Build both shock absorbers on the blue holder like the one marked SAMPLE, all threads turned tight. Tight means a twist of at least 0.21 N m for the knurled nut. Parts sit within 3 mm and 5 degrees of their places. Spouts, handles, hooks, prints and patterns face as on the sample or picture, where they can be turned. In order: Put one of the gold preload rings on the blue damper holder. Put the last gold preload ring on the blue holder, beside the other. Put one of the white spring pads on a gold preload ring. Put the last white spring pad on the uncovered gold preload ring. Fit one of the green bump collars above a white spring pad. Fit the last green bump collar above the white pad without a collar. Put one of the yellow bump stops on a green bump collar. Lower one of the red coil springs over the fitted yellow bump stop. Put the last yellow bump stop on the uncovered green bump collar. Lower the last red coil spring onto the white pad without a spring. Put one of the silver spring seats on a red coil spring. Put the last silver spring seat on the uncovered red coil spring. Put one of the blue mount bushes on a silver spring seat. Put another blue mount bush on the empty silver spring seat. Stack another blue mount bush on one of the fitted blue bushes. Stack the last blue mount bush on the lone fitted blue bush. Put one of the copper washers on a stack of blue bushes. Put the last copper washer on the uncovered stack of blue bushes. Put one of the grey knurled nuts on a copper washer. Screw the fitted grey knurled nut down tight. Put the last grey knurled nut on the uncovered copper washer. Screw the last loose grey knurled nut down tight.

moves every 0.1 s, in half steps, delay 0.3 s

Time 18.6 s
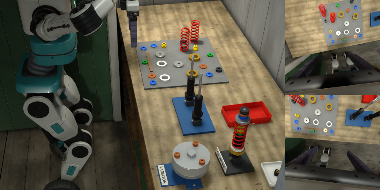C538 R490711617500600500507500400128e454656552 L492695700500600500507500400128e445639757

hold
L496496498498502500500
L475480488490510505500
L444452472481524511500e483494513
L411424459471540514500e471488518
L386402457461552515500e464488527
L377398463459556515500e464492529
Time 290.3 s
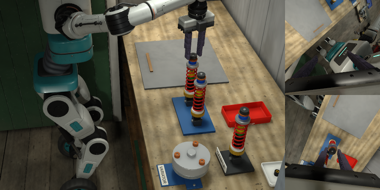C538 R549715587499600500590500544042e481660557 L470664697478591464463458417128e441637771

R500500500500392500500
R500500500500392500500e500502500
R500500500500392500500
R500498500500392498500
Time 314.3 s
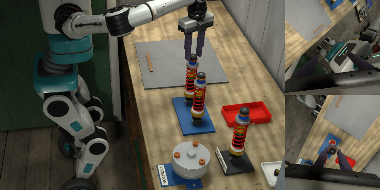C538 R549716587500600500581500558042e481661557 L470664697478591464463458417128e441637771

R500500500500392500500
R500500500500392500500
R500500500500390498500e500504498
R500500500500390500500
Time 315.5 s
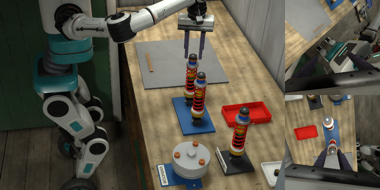C538 R549716587500600500400500506042e483666556 L470664697478591464463458417128e441637771

R500500500500392500500
R500498500500392500500
R500500500498390500500
R500500500500394500500
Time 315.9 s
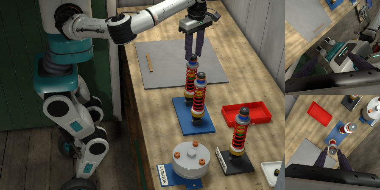C538 R549716587500600500421500439042e483667555 L470664697478591464463458417128e441637771

R500500500500414500500e500500500
R500500500500438500500
R500500500500466500500
hold
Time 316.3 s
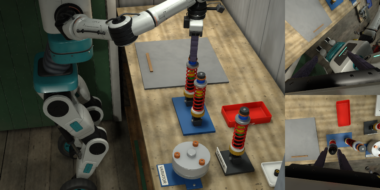C538 R549716587500600500497500400042e484668555 L470664697478591464463458417128e441637771

hold
R500500500500500500460
R500500500500500500460
R500500500500500500460
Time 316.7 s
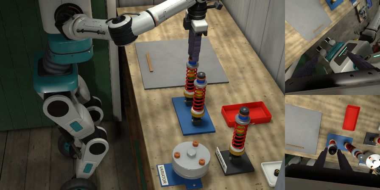C538 R549716587500600500519501402042e484668555 L470664697478591464463458417128e441637771

hold
R500500500500500500466
hold
R500500500498504500500
R500500500498524500500
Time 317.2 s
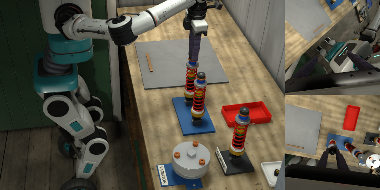C538 R549716587500600501519501402029e484668555 L470664697478591464463458417128e441637771

R500500500500548500500
R500500500500574500500
R500500500500596500500e496492500
R500500500500606500500
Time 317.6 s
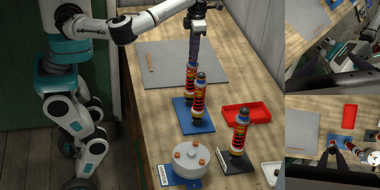C538 R549716587500600500506500400029e484668555 L470664697478591464463458417128e441637771

R500500500500610500500
R500500500500610500500
R500500500500608500500
R500500500500608500500e498490502
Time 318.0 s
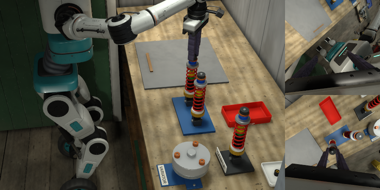C538 R549716587500600500440500420029e483667555 L470664697478591464463458417128e441637771

R500500500500610500500
R500500500500610500500
R500500500500608500500
R502500500500608500500e500490504
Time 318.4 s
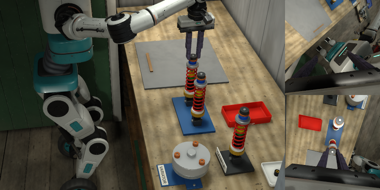C538 R549716587500600500401500489029e483666555 L470664697478591464463458417128e441637771

R502500500500610500500
R502500500500610500500
R500500500500606500500
R500500500500586500500e496490502
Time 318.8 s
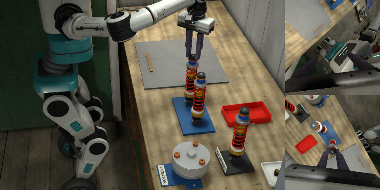C538 R549716587500600500424500565029e482665556 L470664697478591464463458417128e441637771

R500500500500564500500
R500500500500536500500
R500500500500514500500
hold
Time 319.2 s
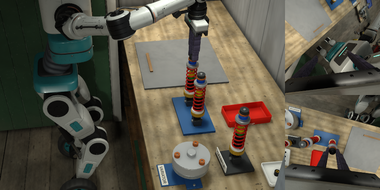C538 R549716587500600500482500598030e482663556 L470664697478591464463458417128e441637771

hold
R500500500500526500500
R500500500500546500500
R500500500500534500500
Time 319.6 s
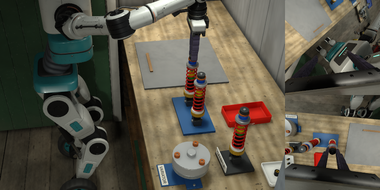C538 R549716587500600500493500600029e482663556 L470664697478591464463458417128e441637771

hold
hold
R500500500500524500500
R500500500500544500500
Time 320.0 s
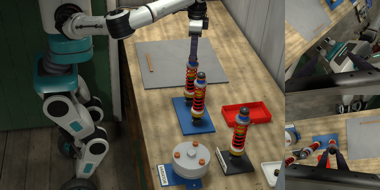C538 R549716587500600500515500599029e482663556 L470664697478591464463458417128e441637771

R500500500500536500500
hold
hold
hold
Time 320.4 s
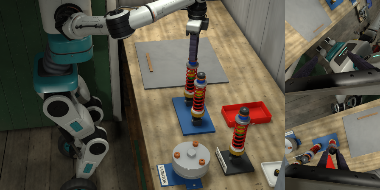C538 R549716587500600500533500594029e482663556 L470664697478591464463458417128e441637771

R500500500500502500517
hold
hold
hold
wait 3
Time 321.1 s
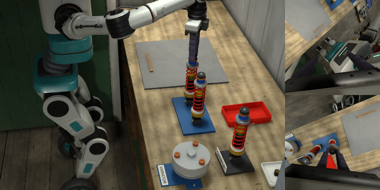C538 R549716587500600500536500593037e482663556 L470664697478591464463458417128e441637771

hold
R500488500
R498474500500500500540
R492456502500500498540
R482446504498500494540
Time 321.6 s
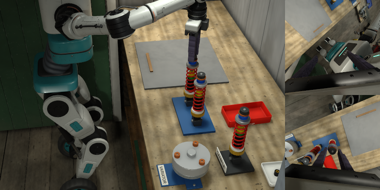C538 R549716587500600500537500593046e482663556 L470664697478591464463458417128e441637771

R458456507498500488540e461484471
R436472510496500482540
R424484510496500480539
R426488510496500480500
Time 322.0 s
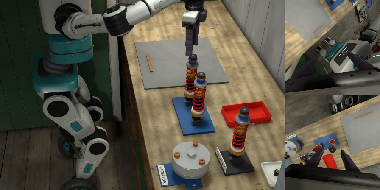C538 R546707588504600499537499593082e480660556 L470664697478591464463458417128e441637771

R438490510498500484500
R452492509498500488500
R466496505498500492500
R480498504
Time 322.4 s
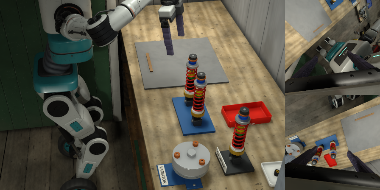C538 R530703590519598497536496593128e467662545 L470664697478591464463458417128e441637771

R492498502
R498500500
hold
hold
